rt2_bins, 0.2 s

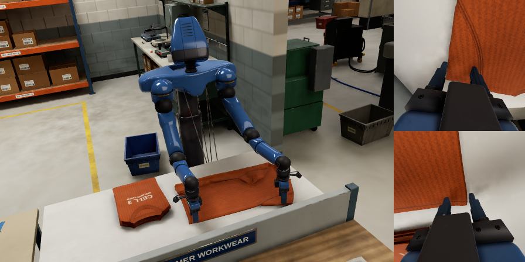R 654 -253 834, -5 0 -100, 100 -6 -5, 46. L 721 250 837, 3 0 -100, -92 40 -3, 57. Base. Camera 1969 -611 2022, -85 27 -45, 34 94 -8

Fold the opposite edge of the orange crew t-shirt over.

0 128 128 128 128 128 128 131 128 128 128 128 128 128 101 128 128 128
